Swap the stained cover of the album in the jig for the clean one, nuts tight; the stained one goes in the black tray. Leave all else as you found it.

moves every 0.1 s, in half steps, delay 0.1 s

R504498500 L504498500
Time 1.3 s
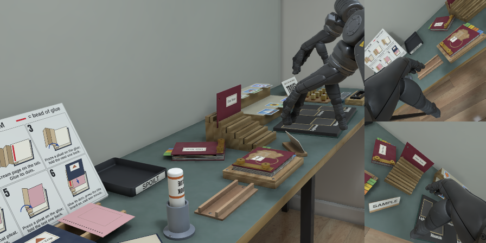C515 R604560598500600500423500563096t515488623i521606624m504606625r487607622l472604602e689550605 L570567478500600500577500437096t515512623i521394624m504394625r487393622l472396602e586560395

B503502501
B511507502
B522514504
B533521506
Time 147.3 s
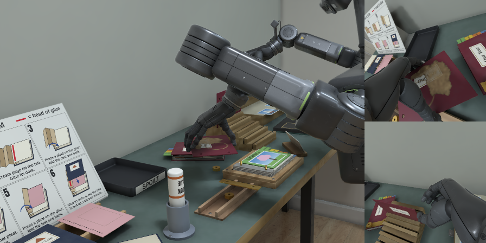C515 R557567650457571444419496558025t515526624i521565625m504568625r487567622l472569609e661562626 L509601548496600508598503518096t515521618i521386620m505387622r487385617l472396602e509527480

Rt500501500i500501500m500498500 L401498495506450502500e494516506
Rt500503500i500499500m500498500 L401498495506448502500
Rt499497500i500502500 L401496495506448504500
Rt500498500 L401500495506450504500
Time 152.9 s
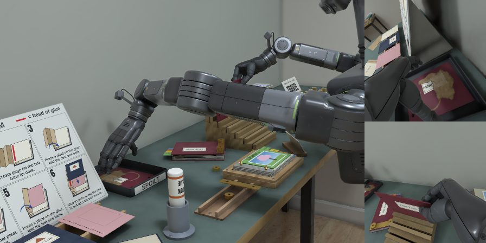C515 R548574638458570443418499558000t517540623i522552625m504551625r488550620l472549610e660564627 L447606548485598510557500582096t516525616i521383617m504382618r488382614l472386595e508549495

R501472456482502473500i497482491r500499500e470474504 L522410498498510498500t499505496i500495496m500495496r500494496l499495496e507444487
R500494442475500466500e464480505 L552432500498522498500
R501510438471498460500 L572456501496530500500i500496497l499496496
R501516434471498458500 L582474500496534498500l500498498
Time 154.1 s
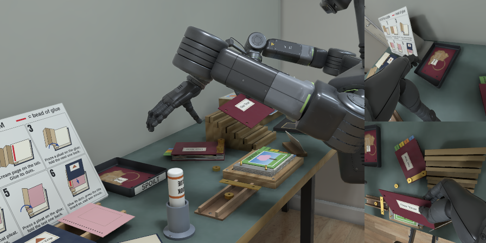C515 R551581597508536407459586530000t517540623i521553625m504550625r488549620l472549609e635559628 L494585550494599509597504525096t515530612i521378613m504377615r488376611l471380590e508525475

R505530409473500464500t502529485 L584486502496536498500e512478497
R507532407476500468500 L587484504496536498500
R506528419482500473500 L585484504494536498500
R505522437487500481500 L585484504496536498500
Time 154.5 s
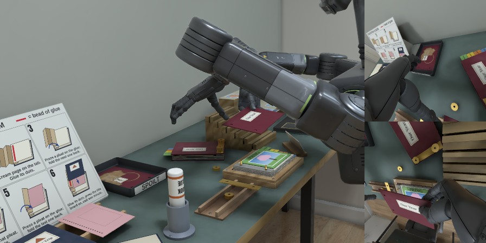C515 R552587578514516402482597513000t516540623i521553625m504550625r488549620l472549609e629563627 L513582551496600507600504498096t515530612i521378613m504377615r488376611l471380590e511520475

R503512462493500490500 L585486504496536498500
R503504484 L584488502496536498500
L585486504496536498500e515482513
R500498500500500500500 L587484504496538498500
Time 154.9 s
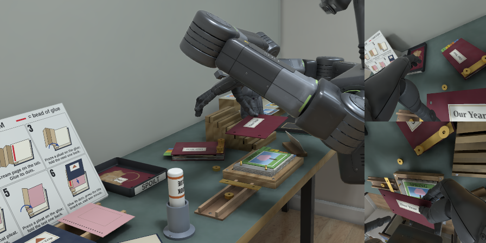C515 R552588573515512402486598510000t516540623i521553625m504550625r488549620l472549609e628564627 L532579552498600504596503471096t515530612i521378613m504377615r488376611l471380590e514517477

R500498498 L585484504496536498500
L582488502496534498500
L572488503496530498500
L556490502496524498500
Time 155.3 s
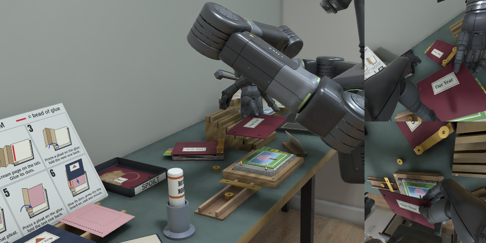C515 R552589573515512402486599510000t516540623i521553625m504550625r488549620l472549609e628564627 L549577553500600501585501447096t515530612i521378613m504377615r488376611l471380590e518514482

L534492499498514498500
L514496497500506500500
Rt501528486r500498500
hold
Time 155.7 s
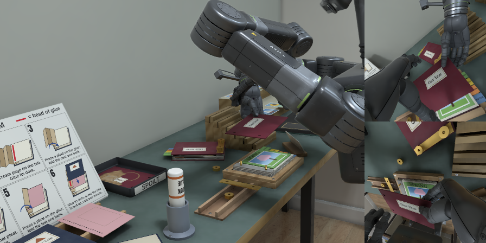C515 R552589573515512402486599510000t516540623i521553625m504550625r488549620l472549609e627564627 L554576553500600500581500441096t515530612i521378613m504377615r488376611l471380590e519514483

hold
Rm501491495r501497499 L496514498504498496500
L490530501508498493500
L486542501510496493500e482522495
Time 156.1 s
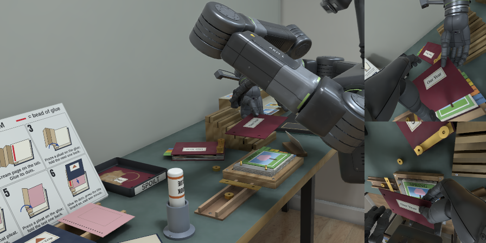C515 R552588573515512402486598510000t516540623i521553625m505550625r488548620l472549609e627564627 L553578553502600502582500442096t515530612i521378613m504377615r488376611l471380590e518515483

R500498498 L488546501510496493500
L494542500508498495500
L500536500
L502528500
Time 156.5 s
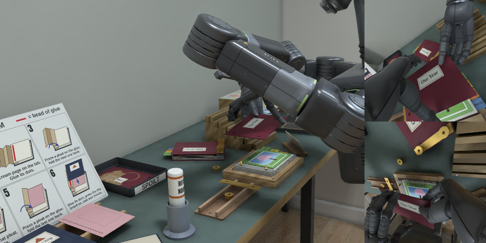C515 R552589573515512402486599510000t516540623i521553625m505550625r488548620l472549609e628564627 L551589554506600507583500444096t515530612i521378613m504377615r488376611l471380590e514521484

L502524500
L502514498
hold
hold
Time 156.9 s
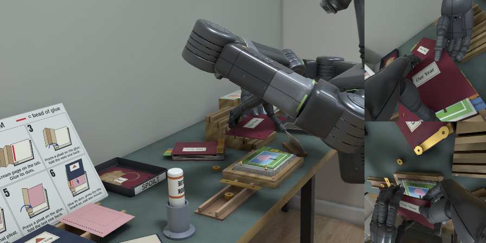C515 R552589573515512402486599510000t516540623i521553625m505550625r488548620l472549609e628564627 L551593555505600507583500444096t515530612i521378613m504377615r488376611l471380590e513523485

Lt500499501i500502502m500503502r500502502l501503503
Lt500494504i500507505m500508506r500508506l501508507
Rt500528486r500497498 Lt500489507i500512508m500512508r500512508l501511509
Lt500490506i500512508m500512507r500513508l500510508
Lt500498502i500499499m500505503r500502501l500505504
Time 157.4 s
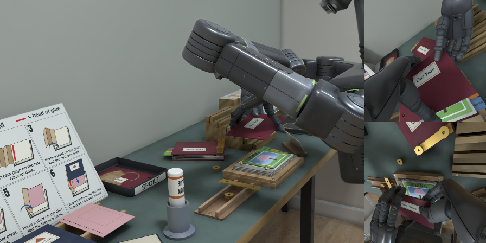C515 R552589573515512402486599510000t516540623i521553625m505550625r488547620l472549609e628564627 L551593555505600507583500444096t515525616i521383617m504385620r488384616l472388597e513523485

Lt499502498i500504501m500499499r500501500l500503502
Lt499496500i500506502r500501500
Rm500492496 Lt499491503i500508504m501501500r500501500
Lt499491504m500503501
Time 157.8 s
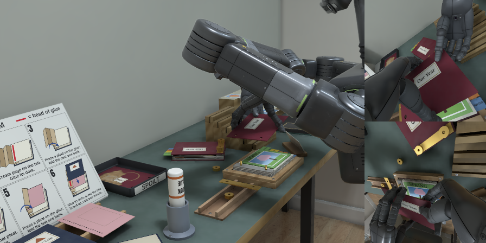C515 R552589573515512402486599510000t516540623i521553625m505550625r488547619l472549609e628564627 L551592555505600508583500444096t516524616i521384619m504387622r488387618l472395601e513523485

Lt499490504i500511505m500506502l500501501
Lt499492503i500512505l500502501
hold
Lt498493502r500502501
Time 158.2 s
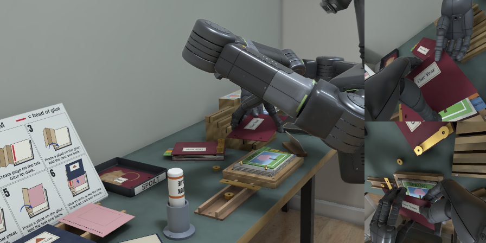C515 R552589573515512402486599510000t516540623i521553625m505550625r488547619l472549609e628564627 L551592555505600508583500444096t515522618i521384619m504389623r488386617l472397602e513523485

Rt500522490i499485493m500494497
Rt500508497i500495498m500498499r500499500
Rt500499500i500501500m500501500r500501500
Rt500499500i500501500m500501500r500502500l500502500
Rt500499500i500501500m500502500r500502500l500503500
Rt500498500i500502500m500502500r500503500l500504500
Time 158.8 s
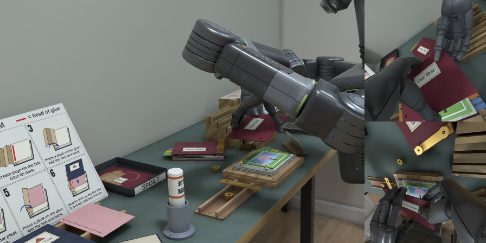C515 R552589573515512402486599510001t517538624i521555626m505552625r488548619l472550609e628564627 L551593555505600508583500444096t515521618i521384619m504388623r487386618l472397602e513523485

Rt499494500i500505500m500508500r500508501l500507500
Rt499489500i500512499m500514500r500515501l499516500
Ri500513499r500512501l500512500
Ri500508499m499507500r500510501 Lr501503501
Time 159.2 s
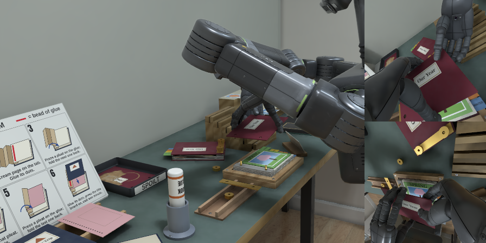C515 R552589573515512402486599510019t516530624i521564625m505563625r488560620l472562610e628564627 L551593555505600508583500444096t515521618i521384619m504388623r487386618l472397602e513523485

Ri500501500r500506501l501505500
Rt500499501i500498501
hold
hold
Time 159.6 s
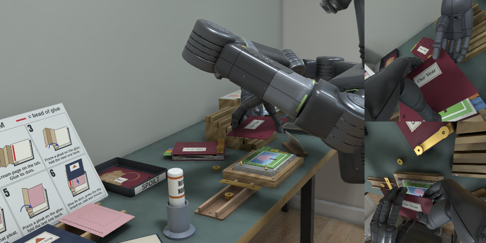C515 R552589573515512402486599510027t516526624i521568625m504567625r488568621l473569610e628564627 L551593555505600507583500444096t515521618i521384619m504388623r488386618l472397602e513523485

R502498498
hold
R502496502
R509494511
R518492525
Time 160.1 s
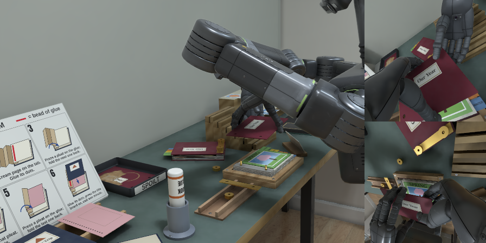C515 R553588574515512402486599510026t516526625i521567626m504567625r488568621l473569610e628564627 L551593555505600507583500444096t515521618i521384619m504388623r488386618l472397602e513523485

R527490538
R534486548 L502500496
R542482557 L505516490496502506500
R549480565 L509536481493504513500
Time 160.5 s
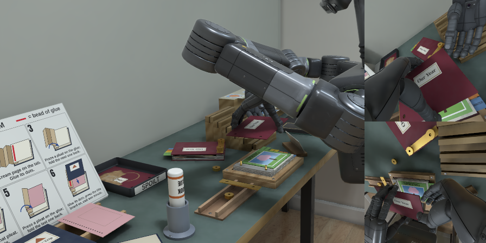C515 R559586583515512402486599510026t516526625i521567626m504567625r488568621l473569610e636563628 L552593554505600507583500444096t515521618i521384619m504388623r488386618l472397602e514523486

R553478570e544488503 L516558473489504519500e524504548
R555474572 L518572469488504523500t498494501e531508564
R555474570 L512564477491504517500
R551476564 L505546488
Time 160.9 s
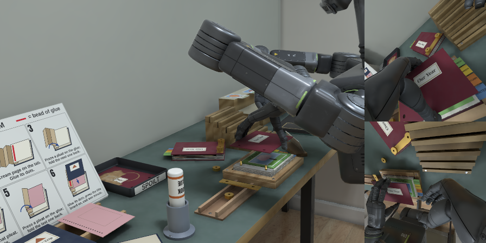C515 R571582599515512402486599510026t516526625i521567626m504567625r488568621l473569610e645561628 L554607549491600499580507440096t515521618i521384619m504389623r488386618l472397602e519526498

R540482551 L500524494498500502500
R526488532 L500506496
R513492513
hold
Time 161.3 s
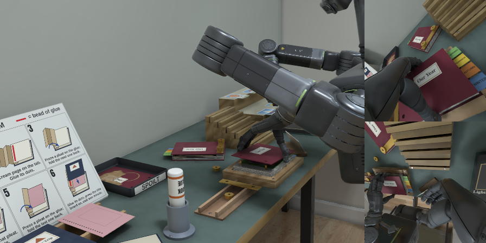C515 R578579609515512402486599510026t516526625i521567626m504567625r488568621l473569610e649561628 L554611548489599498580508440096t515521618i521384619m504389623r488386618l472397602e519528500

hold
R500498498
hold
hold
L500500498502500496500
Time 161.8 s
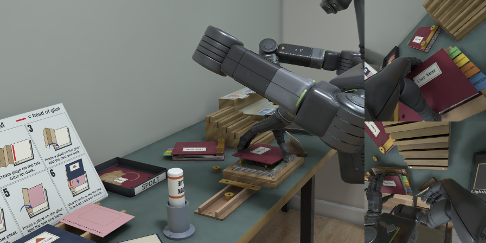C515 R579579610515512402486599510026t516526625i521567626m504567625r488568621l473569610e648561628 L554611548489599498580507440096t515521618i521384619m504389623r488386618l472397602e519528500

L500502498503502492500
L500504496505502488500
L502504496507500487500
L502502496505500490500t497495502i500511504r500504501
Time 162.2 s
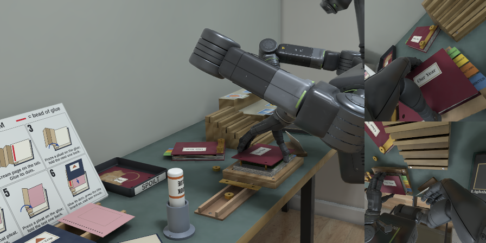C515 R579579610515512402486599510026t516526625i521567626m504567625r488568621l473569610e648561628 L554612548496600501580503440096t515521618i521384619m504389623r488386618l472397602e515530496

L502504498
L500504498
L500504498r500502501
L500504498
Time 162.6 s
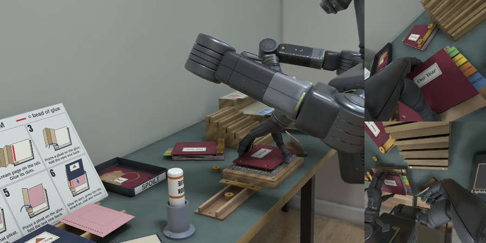C515 R579579610515512402486599510026t516526625i521567626m504567625r488568621l473569610e648561628 L555614548500600502580502440096t515522617i521385619m504389623r488387618l472397602e514531495

L500504498
L500504496
L502504496t499493502r500503501
L502504498
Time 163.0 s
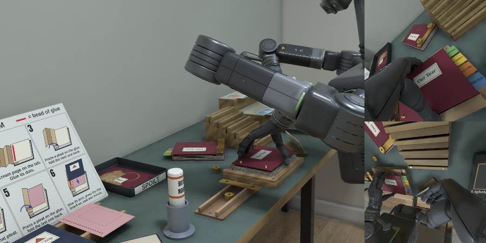C515 R579579610515512402486599510026t516526625i521567626m504567625r488568621l473569610e648561628 L555615548499600502580502440096t514522617i521385619m504389623r488387618l472397602e514532496

L502506498
L500498498
hold
hold
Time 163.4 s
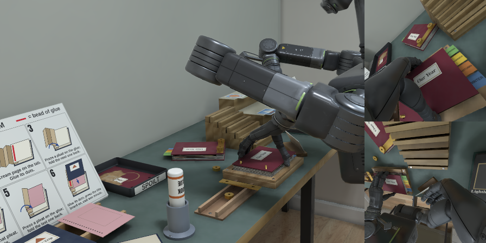C515 R579579610515512402486599510026t516526625i521567626m504567625r488568621l473569610e648561628 L555615548499600502580502440096t515522617i521385619m504389623r488387618l472397602e514532496

hold
hold
hold
Lt503495502i499507503m500503501r500502501
Lt499498501i500502501m500501500r500501500
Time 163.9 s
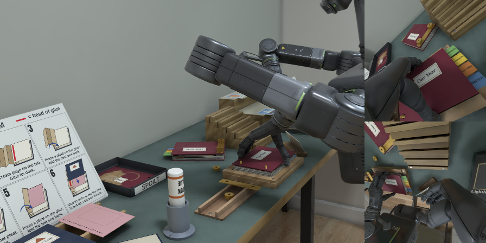C515 R579579609515512402486599510026t516526625i521567626m504567625r488568621l473569610e648561628 L555615548499600502580502440096t516522618i521385619m504389623r488387618l472397602e514532496

Lt499501500i500499500m500499500r500499500
Lt498501499i500499499m500499499r500498499l500498499
Lt500502499i500499499m500498499r500498498l500497498
Lt499502498i500499498m500498498r500498498l500497498
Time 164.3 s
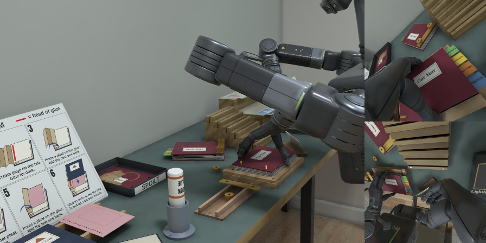C515 R579579610515512402486599510026t516526625i521567626m504567625r488568621l473569610e648561628 L555615548499600502580502440096t515524617i521382618m504387622r488385617l472395601e514532496

Lt502505496i500495496m500493495r500495496l500493495
Lt498504497i500496497m500493495r500495497l500490493
Lt499500500i500499499l500492493
Ll500495496
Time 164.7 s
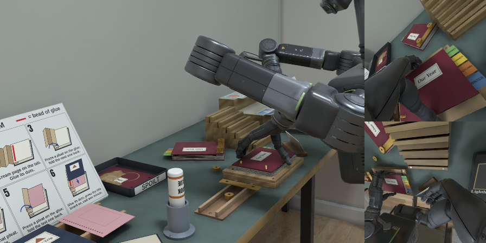C515 R579579609515512402486599510026t516526625i521567626m504567625r488568621l473569610e648561628 L555615548499600502580502440096t514528614i521379615m504380617r488380613l472385594e514532496

hold
L500496496t501500500
L500492496
L502478498
L498464496500502500500
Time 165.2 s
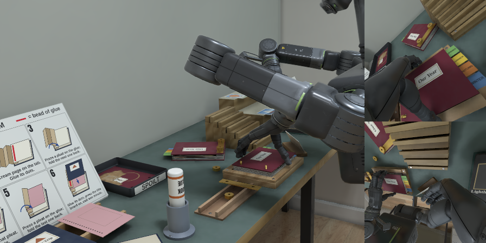C515 R579579610515512402486599510026t516526625i521567626m504567625r488568621l473569610e648561628 L555614548500600502580502440096t515527615i521380615m504379616r488379613l472383592e514531495

L483456485500512500500
L466456474500522500500
L451464465500530500500
L445476462498532500500e463498382
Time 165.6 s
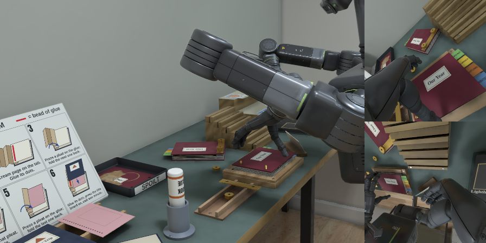C515 R579579610515512402486599510026t516526625i521567626m504567625r488568621l473569610e648561628 L550605545500600502572502431096t515527615i521380615m504379616r488379613l472383592e508527478

L447484460498534500500e473506382
L451486463498532500500e480512387
L460488471498526500500
L472490480500518500500
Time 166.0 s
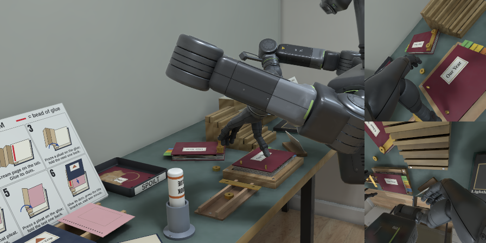C515 R579579609515512402486599510026t516526625i521567626m504567625r488568621l473569610e649561628 L538602537500600501554500416096t515527615i521380615m504379616r488379613l472383592e504530455

L487496489500508500500
hold
L500498498
hold
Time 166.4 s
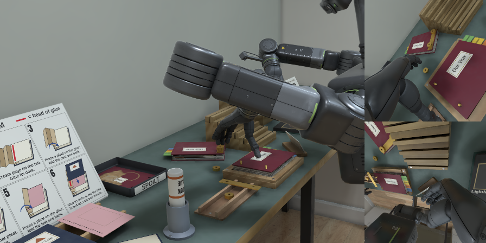C515 R579579610515512402486599510026t516526625i521567626m504567625r488568621l473569610e649561628 L536601536500600500549500413096t515527615i521380615m504379616r488379613l472383592e503531451

L502498498500500500500 B499500500
B490500500
B476500500
B465500500
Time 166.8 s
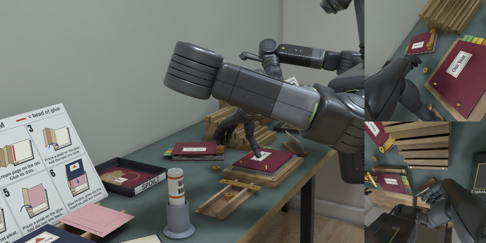C515 R580579609515512402487599510026t516526625i521567626m504567625r488568621l473569610e653561626 L537602535501600500549499413096t515527615i521380615m504379616r488379613l472383592e507530449

L509492491 B463500500
B472500500
B488500500
hold
